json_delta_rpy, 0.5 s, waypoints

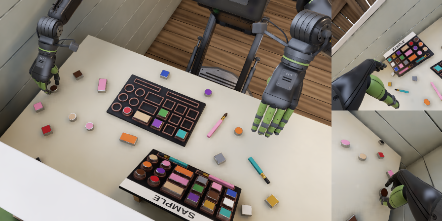R 591 -454 26, 1 0 -100, 100 2 1, 18, tips 15 24 125, 15 71 125, 6 43 74, -10 40 66, -21 39 60. L 529 261 293, 0 0 -100, -100 0 0, 96, tips 15 12 123, 21 -106 124, 4 -106 125, -13 -107 122, -28 -104 102. Base. Camera 1008 226 965, -47 -24 -85, -45 89 0

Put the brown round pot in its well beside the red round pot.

{"right": {"position": {"x": 0.1, "y": 0.5, "z": -7.7}, "grip": 0.09, "thumb": {"thumb_x": 0.1, "thumb_y": 5.7, "thumb_z": -1.0}, "index": {"index_x": 0.0, "index_y": -5.7, "index_z": -0.8}, "middle": {"middle_x": -0.1, "middle_y": 0.2, "middle_z": -0.6}, "ring": {"ring_x": -0.1, "ring_y": 0.1, "ring_z": 0.0}, "little": {"little_x": 0.2, "little_y": 0.8, "little_z": -0.8}}, "left": {"position": {"x": 0.0, "y": -0.1, "z": 0.1}, "rotation": {"roll": -0.1, "pitch": 0.0, "yaw": 0.0}}, "base": {"forward": 0.1, "left": 0.1, "turn_left": 0.0}}
